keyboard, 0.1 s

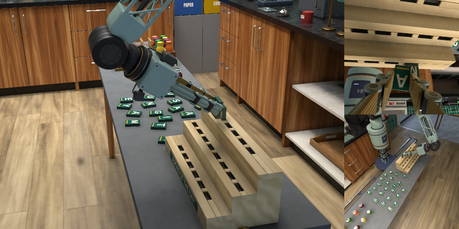R 98 436 1111, 76 57 32, -30 -14 94, 35. Camera 642, -1 39 92, 100 2 0

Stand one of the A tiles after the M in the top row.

> d6 s3 k1 e1 l3 x34
